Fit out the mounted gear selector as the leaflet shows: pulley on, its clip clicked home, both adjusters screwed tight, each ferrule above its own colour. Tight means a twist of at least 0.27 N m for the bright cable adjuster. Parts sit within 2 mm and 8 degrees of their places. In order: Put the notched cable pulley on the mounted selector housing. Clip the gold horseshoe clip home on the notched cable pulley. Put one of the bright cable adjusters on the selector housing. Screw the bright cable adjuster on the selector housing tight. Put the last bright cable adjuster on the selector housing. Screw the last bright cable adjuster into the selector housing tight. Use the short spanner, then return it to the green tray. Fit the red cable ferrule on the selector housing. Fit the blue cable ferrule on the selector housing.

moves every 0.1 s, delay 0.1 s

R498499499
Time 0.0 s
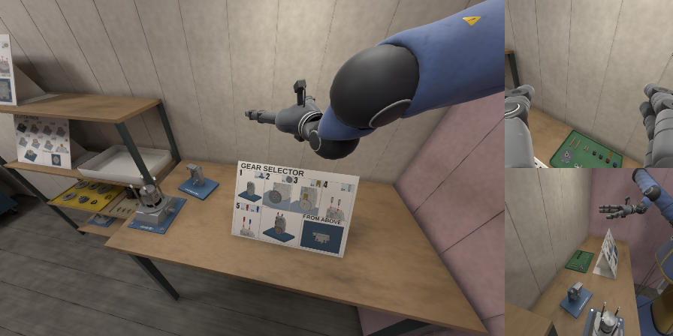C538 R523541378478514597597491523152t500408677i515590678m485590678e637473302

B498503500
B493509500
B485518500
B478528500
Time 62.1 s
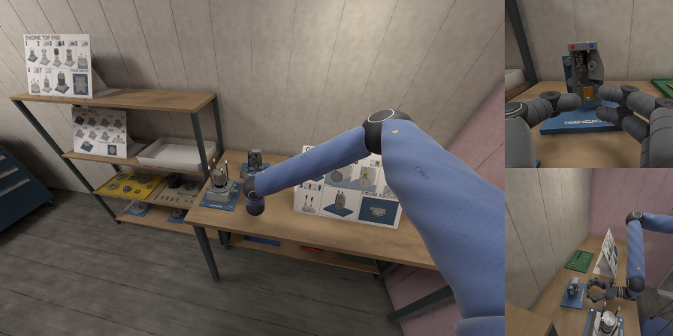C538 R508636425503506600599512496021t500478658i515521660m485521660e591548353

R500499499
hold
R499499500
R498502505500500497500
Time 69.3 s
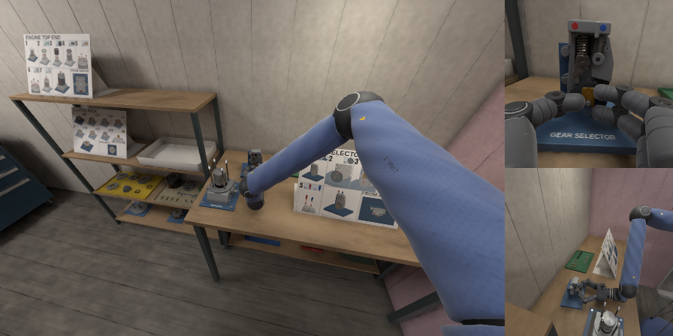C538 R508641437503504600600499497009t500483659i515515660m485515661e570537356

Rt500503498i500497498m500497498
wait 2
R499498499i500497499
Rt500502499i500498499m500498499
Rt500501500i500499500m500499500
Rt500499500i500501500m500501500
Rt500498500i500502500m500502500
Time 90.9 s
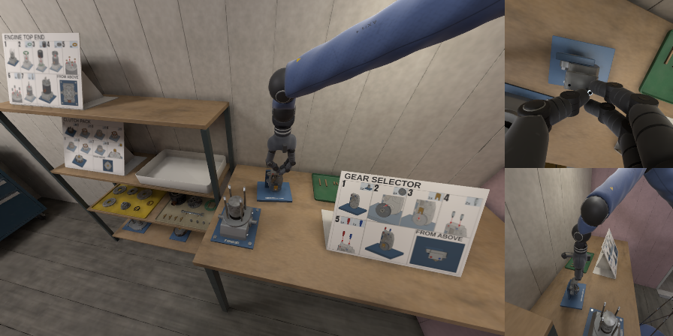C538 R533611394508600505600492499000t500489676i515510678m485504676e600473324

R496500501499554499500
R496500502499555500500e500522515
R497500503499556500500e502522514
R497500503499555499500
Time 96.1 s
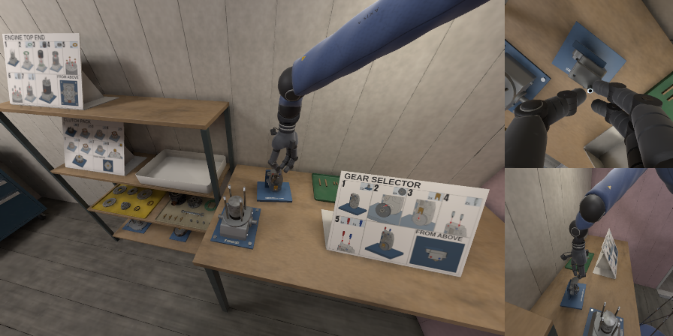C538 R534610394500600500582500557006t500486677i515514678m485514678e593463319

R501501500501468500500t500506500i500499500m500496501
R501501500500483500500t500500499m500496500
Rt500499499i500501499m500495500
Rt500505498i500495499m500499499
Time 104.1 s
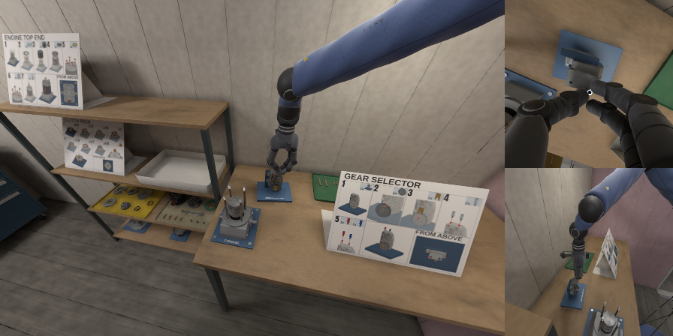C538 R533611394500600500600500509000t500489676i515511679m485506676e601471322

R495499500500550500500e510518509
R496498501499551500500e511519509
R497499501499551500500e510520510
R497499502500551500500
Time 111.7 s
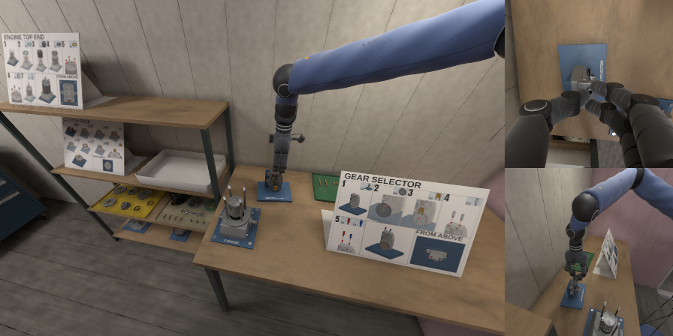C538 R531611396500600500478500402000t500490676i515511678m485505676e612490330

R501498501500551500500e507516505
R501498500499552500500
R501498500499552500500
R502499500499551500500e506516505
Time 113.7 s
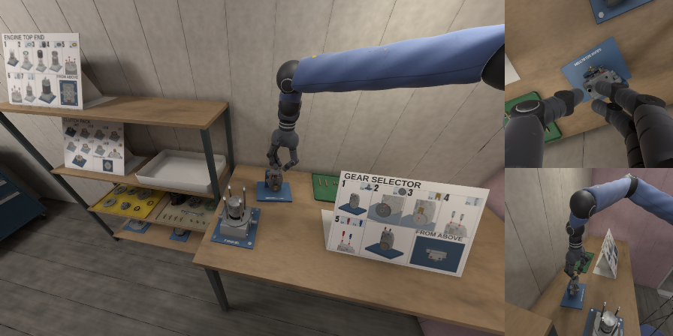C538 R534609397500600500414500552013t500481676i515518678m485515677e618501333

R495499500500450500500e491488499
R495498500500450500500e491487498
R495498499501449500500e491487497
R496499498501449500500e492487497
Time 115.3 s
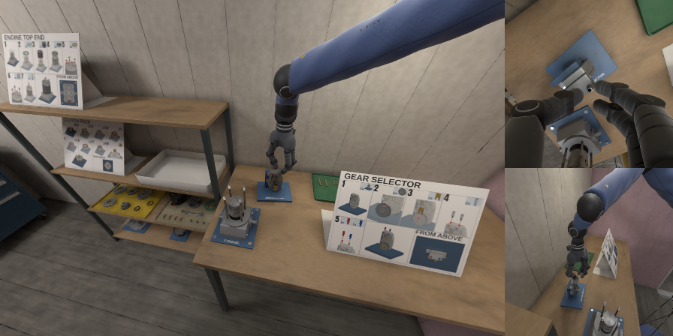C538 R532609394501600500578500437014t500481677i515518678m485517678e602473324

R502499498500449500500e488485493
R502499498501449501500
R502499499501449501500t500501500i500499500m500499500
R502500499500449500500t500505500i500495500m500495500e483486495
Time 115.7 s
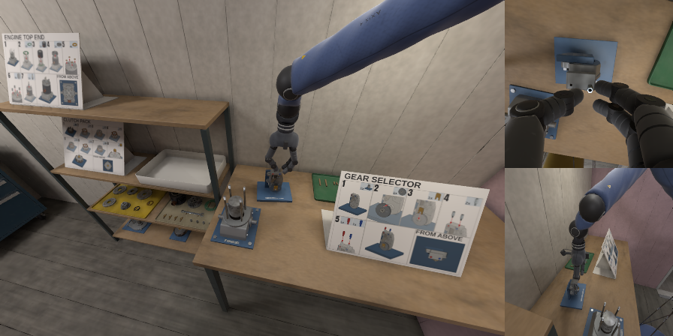C538 R533609394500600500600500507014t500481677i515518678m485517678e597466320

R502501500500449500500
R501501501501452500500t500505500i500495500m500495500e487494498
R502502501501459500500t500505500i500498500m500495500e499503502
R501502501500469500500t500505500i500500499m500495500
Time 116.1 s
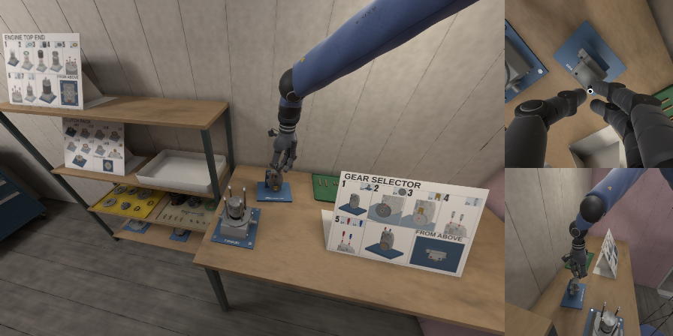C538 R535610394500600500570500571004t500486677i515513678m485512678e590461318

R500501500500485500500t500505500i500501500m500495500
Rt500502499i500497499m500499499
R498499499500500500500t500504497i500494498m500498498
Rt500505497i500492498m500497498
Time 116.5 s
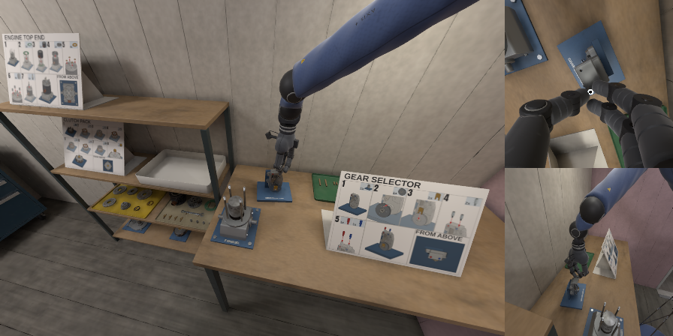C538 R535611394500600500555500584000t500490677i515513678m485508678e590461318

R499499500t500503498i500495498m500499499
R499498500500505500500t500502499i500496499
R498498499500517500500i500497499
R497499498500531500500e525522511
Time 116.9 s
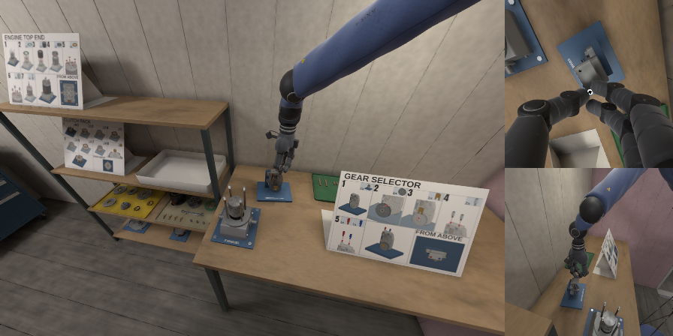C538 R535611394500600500559500581000t500489676i515512678m485506676e590461318

R496499498500542500500e530528513
R497499498500549500500t500504499i500495499m500499500e524526512
R496498498500551499500t500505498i500495498
R495498499499551499500t500506497i500495498m500498499
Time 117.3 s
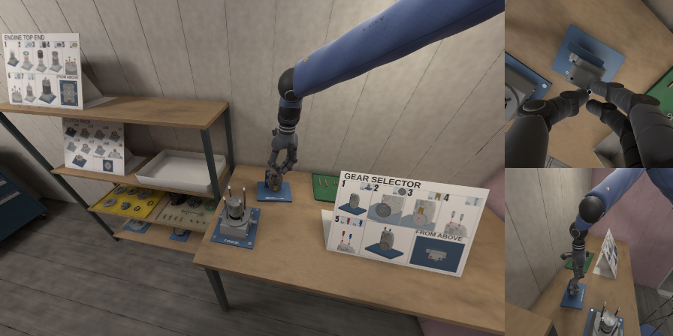C538 R534611394500600500595500530000t500489676i515511678m485506676e600470322

R495499500499551500500t500507497i500494498m500498499
R496499500500551500500t500507497i500494497m500498499e511519509
R496499500500551499500i500493497e508518509
R496498501500551499500e507518509
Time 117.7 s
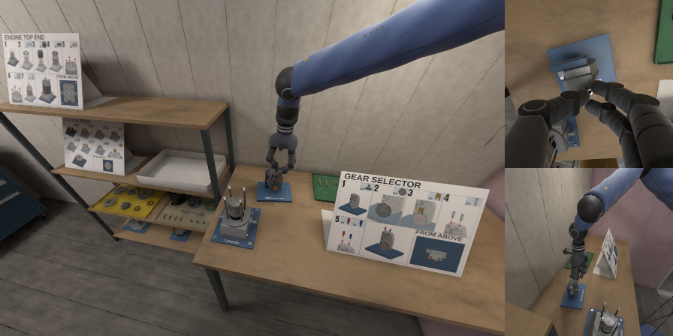C538 R532611394500600500591500458000t500490676i515511678m485505676e606477325

R497499502499552500500e509520509
R498498502499551500500
R498498502500551500500
R498498502500549499500e506517507
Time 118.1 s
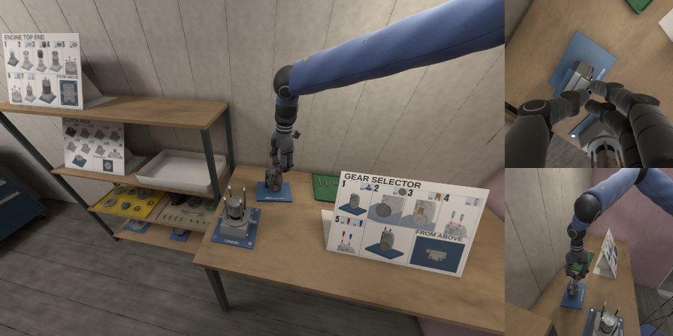C538 R532611395500600500537500407000t500490676i515511678m485505676e610485328

R499499502500546500500m500498500e501508504
R500498501500545500500
R500498501499547500500e504513505
R501499502499549500500
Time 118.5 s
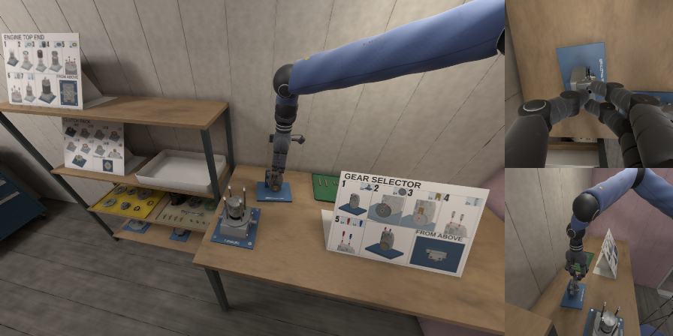C538 R532611396500600500470500405000t500489676i515511677m485504676e612489330

R501498501499551499500
R501499501500551499500e507517506
R501499500500551500500
R502498499500550500500t500507497
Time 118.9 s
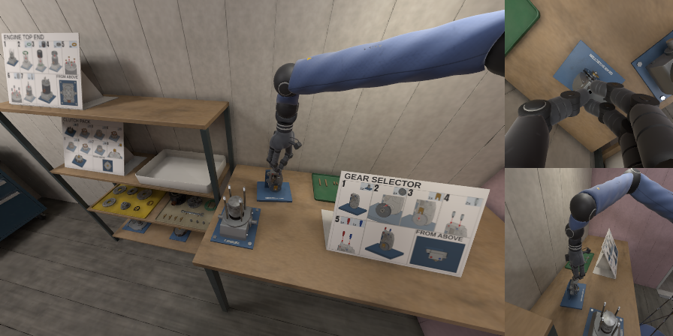C538 R532611397500600500413500451000t500490676i515511678m485504676e615496332

R502499499499551500500e506516504
R502499499499551500500
R501498498499552500500i500492497
R501498498500550500500e506514503
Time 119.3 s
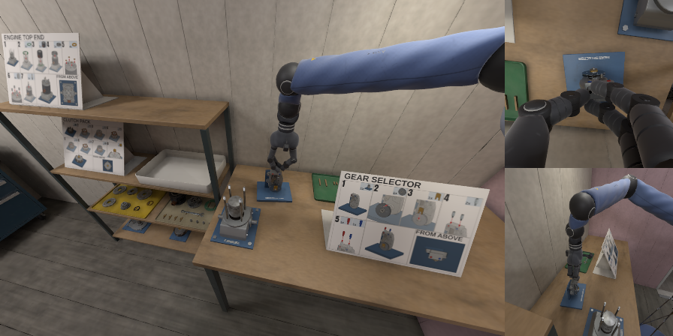C538 R534611397499600500403499523000t500490676i515511678m485504676e618502333

R501499497500549499500
R501498497499546499500t500503499i500496499e501501500
R500498497499539500500t500499500i500499500m500499500
R499497498500527500500t500498500i500501500m500502500
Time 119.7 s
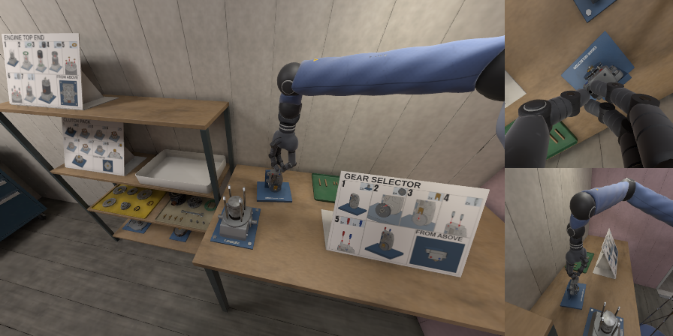C538 R535611396500600500440500580000t500490676i515512678m485504676e620506334

R500496499500513500500t500498500i500503500m500503500
R499495500500496500500t500497499i500504499m500505500
R498496500500480500500t500494500i500506500m500510501
R497497501500467500500i500505500m500510501e495491499
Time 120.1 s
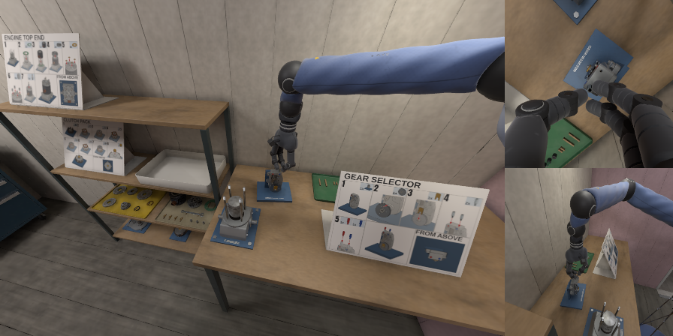C538 R535610396500600500448500586002t500487676i515515678m485507676e621506333

R497497502501458500500i500502501
R496497501501452500500m500505501
R496499500500451500500t500499500i500499500e491488499
R496498500500450500500e490485498
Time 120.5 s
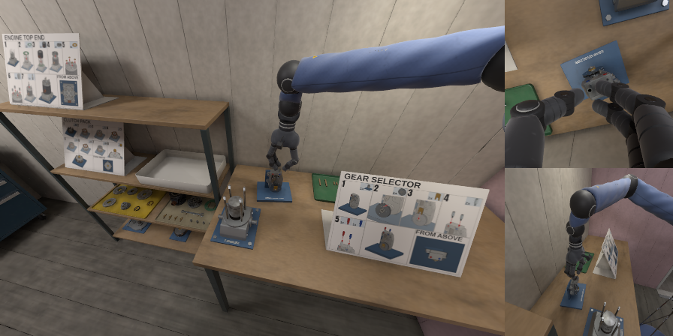C538 R534610397499600500408500539013t500482676i515518679m485516677e619502333

R495499500501448500500e491486498
R495499499501449500500e492488498
R495499498501449500500e491488498
R496499498501449500500e491487497
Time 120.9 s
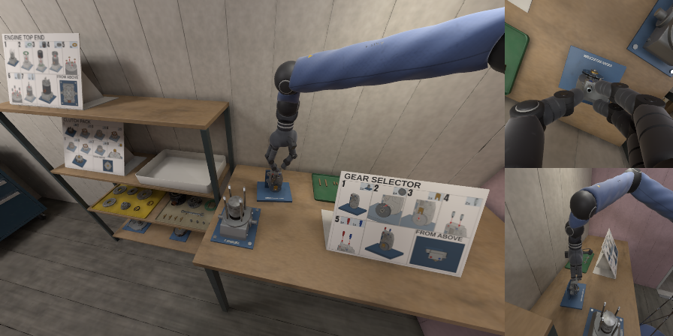C538 R533610397500600500406500465014t500481676i515517678m485517678e615495331

R496498497501449500500e491486497
R496498496500449500500e491486497
R497498496500449500500e491486496
R498499497501449500500e491486496
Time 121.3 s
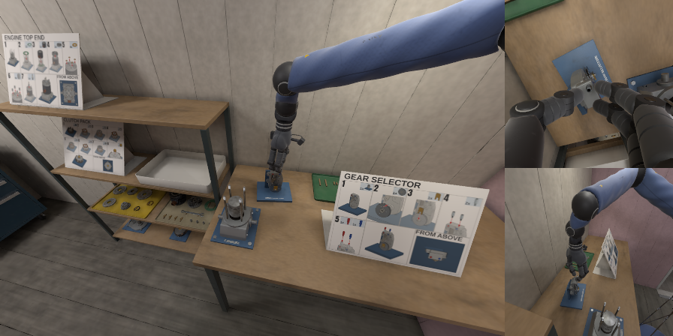C538 R532609396500600499455499411014t500481676i515517678m485517678e611488330

R499499496501449500500
R499499496500450500500
R499499496500449500500e490485494
R499499496501448500500e489483493
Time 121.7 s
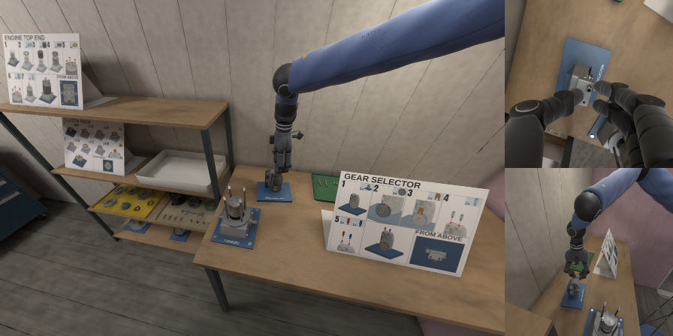C538 R532610395500600500528499404014t500481676i515517678m485517678e607482327

R500498496501449500500e490484493
R501498496500449500500e490485493
R502498498500449500500e489485493
R502499498500449500500
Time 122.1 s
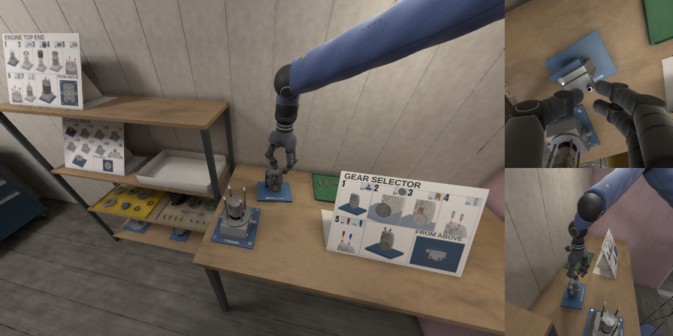C538 R532609394501600500586499450014t500481676i515517678m485517678e602473324

R502499498500449500500
R502500499500449500500e487486494
R502500500501450501500t500504500i500495500m500496500
R502500500501449501500
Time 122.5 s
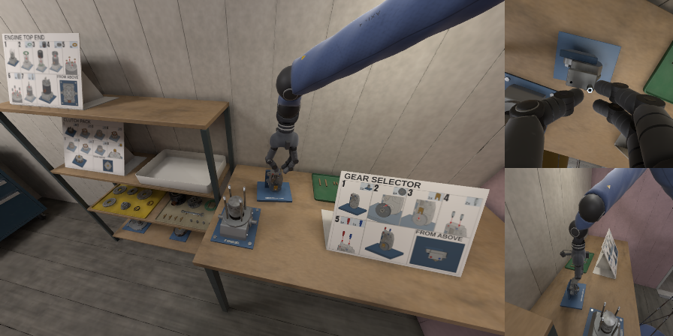C538 R534610394500600500598500522014t500481676i515517678m485517678e597467321

R502501500500450500500t500504500i500495500m500496500
R501502501500457500500t500504500i500495500m500496500e494500502
R500502501501468500500t500504500i500499499m500496500
R501501500501482500500t500504500i500499499m500496500e502504503
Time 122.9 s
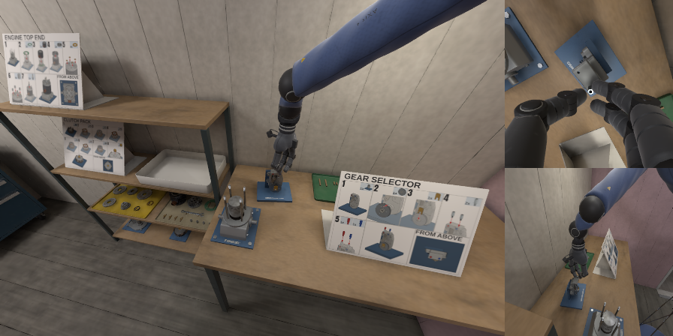C538 R535611394500600500563500578004t500486676i515513679m485512678e592463319

Rt500504500m500496500
Rt500501500i500499500m500501500
R499499500500500500500t500503498i500495499m500499499
Rt500506497i500493498m500497498
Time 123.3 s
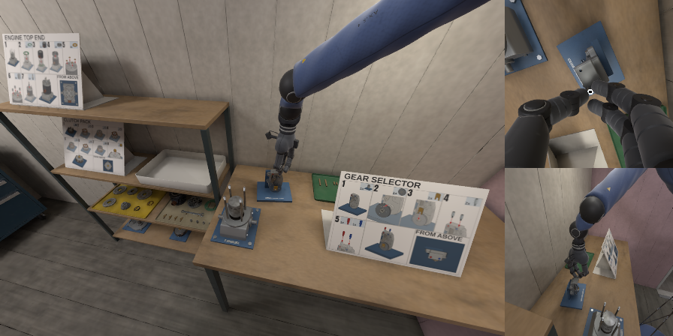C538 R535611394500600501555500584000t500488677i515513678m485510678e593463319

Rt500507496i500492497m500495498
R498499499500503500500t500507497
R498498498500515500500t500507497m500497499
R498498498500528500500
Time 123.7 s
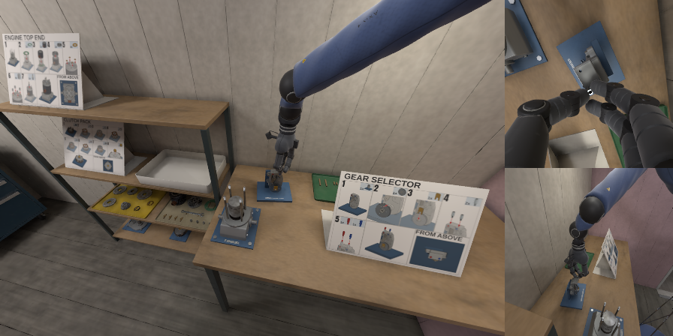C538 R535611394500600500558500582000t500490676i515511678m485506676e593463319

R497499498499540500500
R496499498499547500500
R495498498500551499500e513517508
R495498499500551499500e510516508
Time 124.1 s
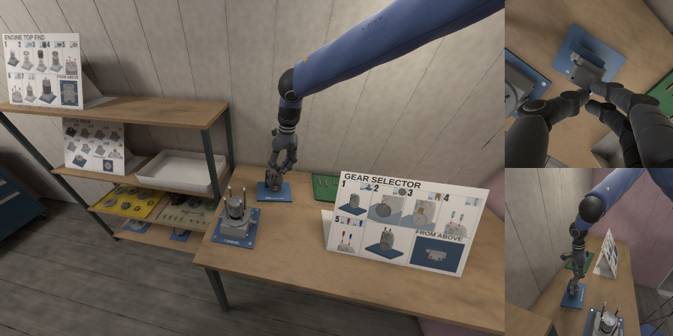C538 R534611394499600500594500534000t500490676i515511678m485505676e599468321

R495498500500551500500e511517509
R496499500500551500500e512519510
R496499500499551500500e511519509
R496499501499551500500
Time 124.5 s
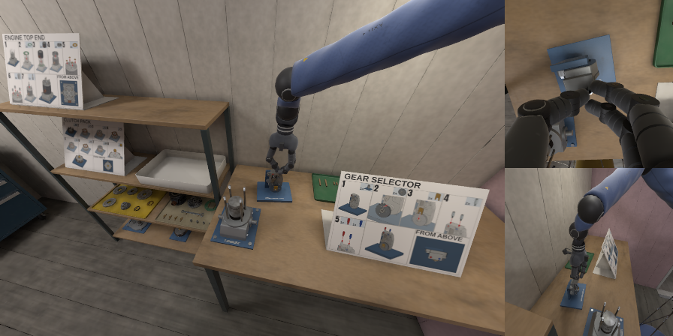C538 R532611394500600500592500461000t500490676i515511678m485505676e604475324

R497498501500551500500
R498498502500551499500i500493497
R498498502499551499500e507519509
R498499502499551500500
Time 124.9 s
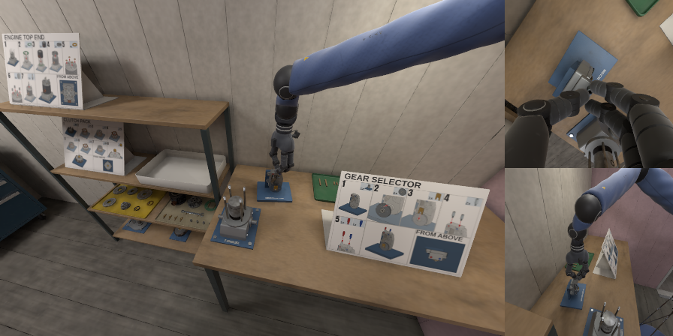C538 R532611395500600500540500408000t500490676i515511678m485505676e609483327

R499498502500552500500e507518507
R500499502500551499500
R500498501500551499500
R500498501499552500500e507518507
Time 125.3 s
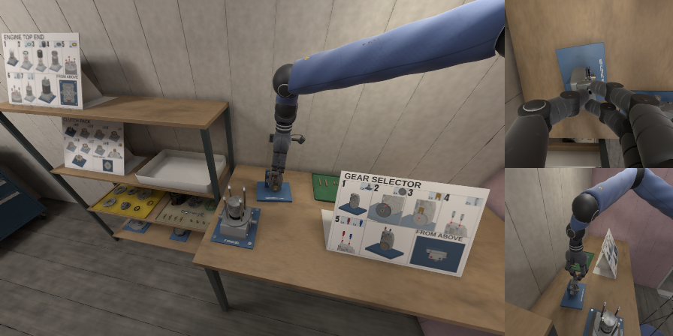C538 R532611396500600500467500406000t500489676i515511677m485505676e612490330

R501499501499551500500
R501499501500550500500
R501498500500551500500e507516504
R502498499499551500500
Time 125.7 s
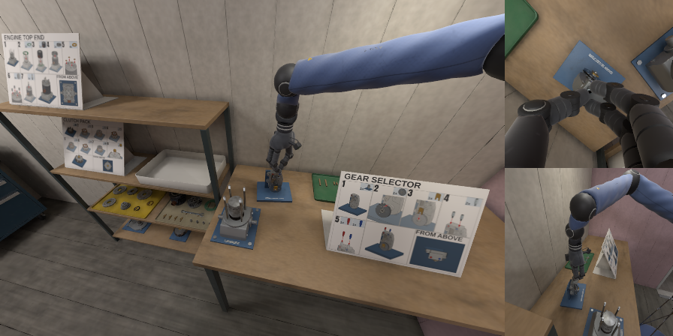C538 R533611397499600500412500453000t500490676i515511678m485505676e616497332

R502498499499552499500
R502499499499551499500e505515504
R501498498500549500500
R501498497500549500500
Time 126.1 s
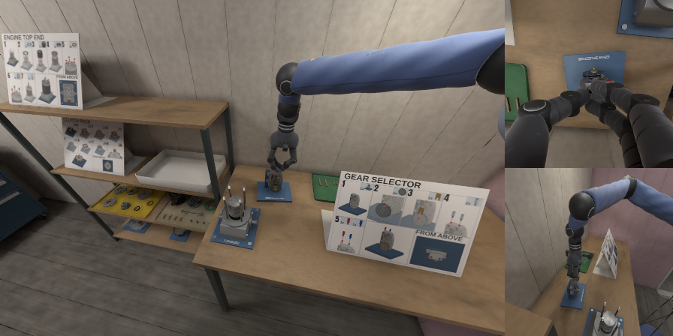C538 R534611397500600500403500526000t500490676i515511678m485505676e618503333

R501499497500549500500e505514503
R500498498499544500500e500498499
R500498498499538500500e494480495
R499498498500525500500e493478494
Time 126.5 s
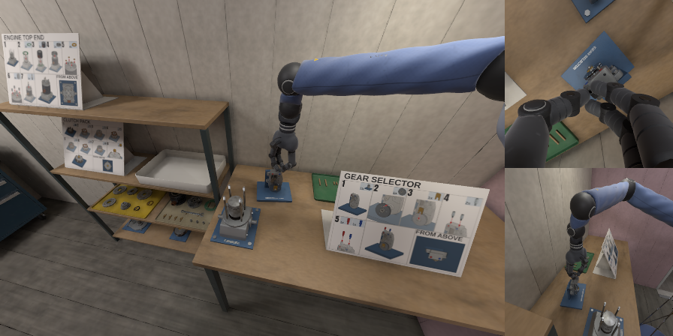C538 R535611396499600500441500581000t500490676i515511678m485505676e620506333

R499498499500511500500
R499498499500503500500
R499499500
hold
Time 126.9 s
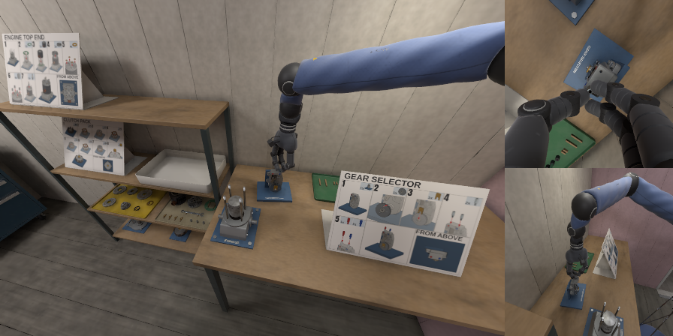C538 R535611396500600500455500589000t500490676i515511678m485505676e619500332

Rt500503499i500496499
Rt500499500i500501500m500501500
Rt500498500i500502500m500502500
Rt500497500i500503500m500504500
Rt500497500i500504500m500505501
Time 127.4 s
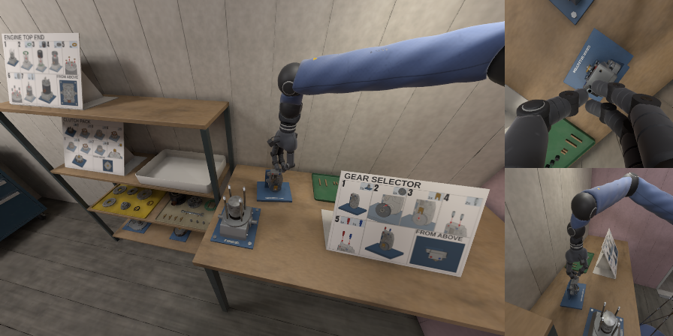C538 R535611396500600500455500589000t500488676i515513678m485506676e619500332

Rt500494500i500505500m500508501
Ri500503500m500508502
Rt500496500i500502500m500507501
Rm500505501
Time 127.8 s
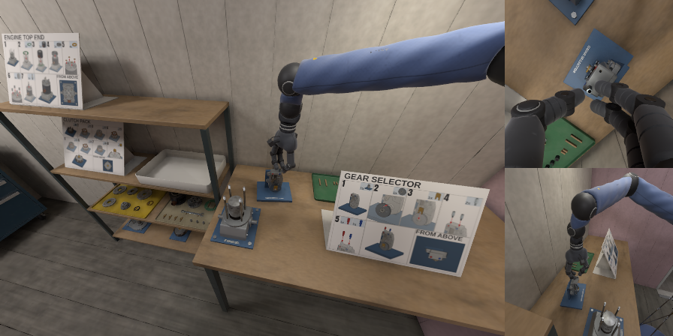C538 R535611396500600500455500589011t500482676i515517678m485514677e619500332

hold
R499495499e499496499
R499489499e497488496
R498485499e495484495
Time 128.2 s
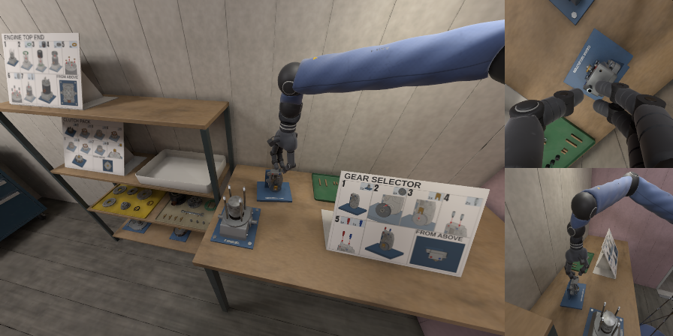C538 R535610396500600500455500589014t500481676i515518678m485517678e619499331

R498484499e494483494
R498488499e496488496
hold
hold
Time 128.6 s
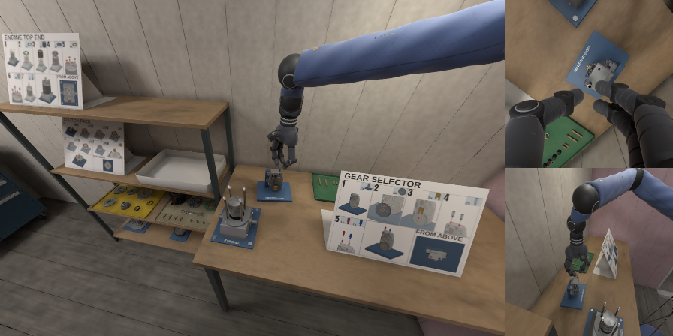C538 R535605396500600500455500589014t500481676i515518678m485517678e617492329

hold
R500497499501500500500t500499500m500501500
R504490499503500499500e502488492
R512482500507501499500e509481484
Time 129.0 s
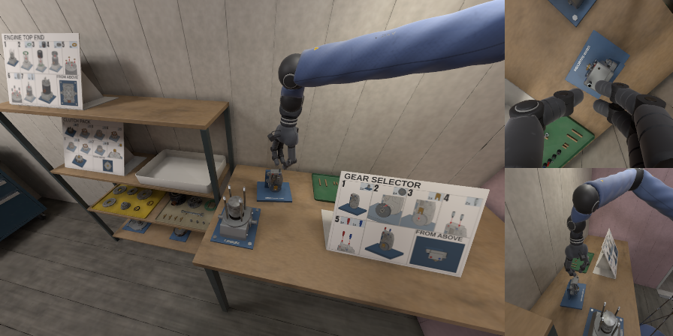C538 R535605396500600501455499589015t500481676i515518678m485518678e617492329

R528479503515502498500e529483473
R544483505523503497500e546491465
R555485507528503497500e555496459
R556485507529503497500e556501457
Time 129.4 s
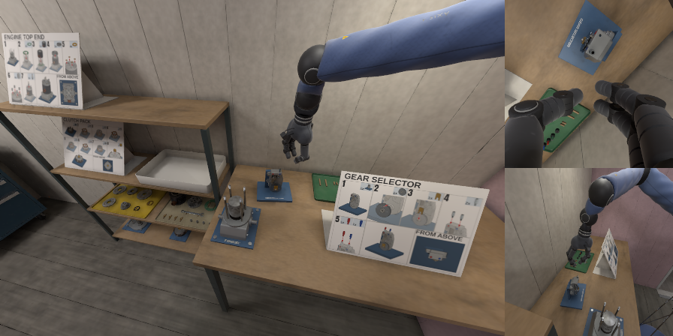C538 R550597399503597525457478588016t500480676i515518678m485518678e628484318

R557488508527504498500e555509458
R557493509524504499500e554518459
R556501509517503500500e551525463
R557510507511503501500e547530466
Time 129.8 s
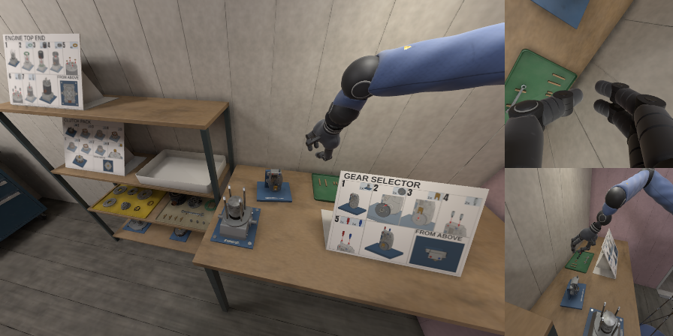C538 R574593404507581558461449577016t500480676i515518678m485518678e650486301

R555517507503503502500e541532471
R554523508497502503500e534532476
R549527508492502504500e525527484
R547532507487502505500e516523493
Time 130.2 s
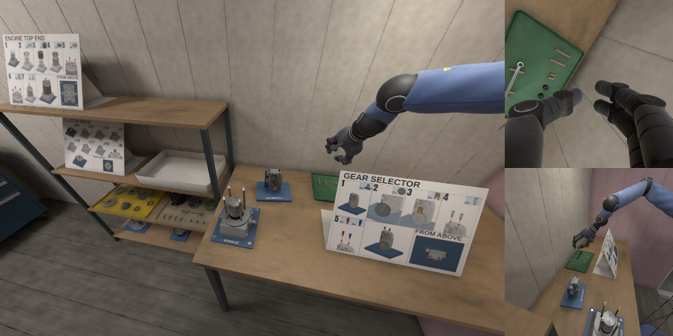C538 R597602408506581558465447577016t500480676i515518678m485518678e666498289

R544536507484502505500e508521503
R542538506481502505500e501520512
R541540505480502505500e494518520
R541541505479502505500e489519527
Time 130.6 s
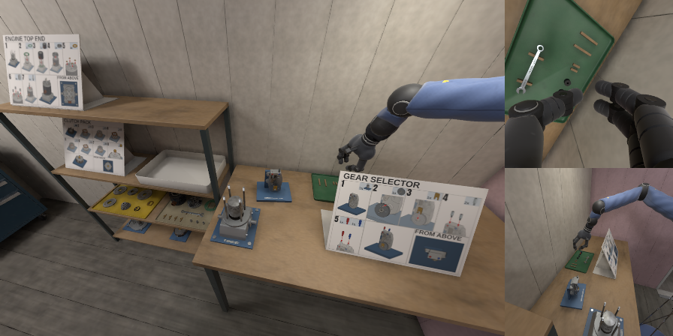C538 R616618410500593536471465589016t500480676i515518678m485518678e670506289

R539540505480502505500e485520532
R536537504482502504500e482521534
R524531503488501502500
R512523501493501501500e492522519
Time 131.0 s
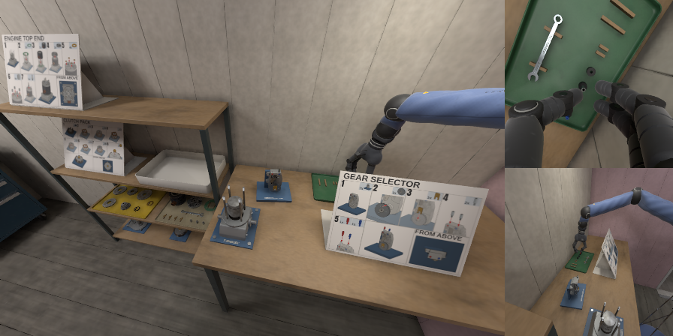C538 R632636411493599509475489596016t500480676i515518678m485518678e664514301

R504512499e497516510
Re499509505
hold
hold
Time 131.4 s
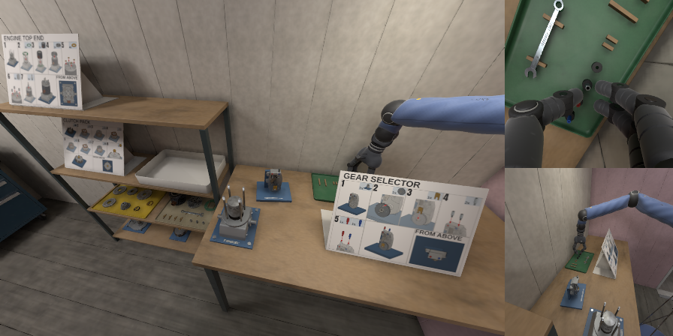C538 R634641411493600505476493597016t500480676i515518678m485518678e662519305

R499505499500499499500
R499510498
R499511498500499500500
R499507498
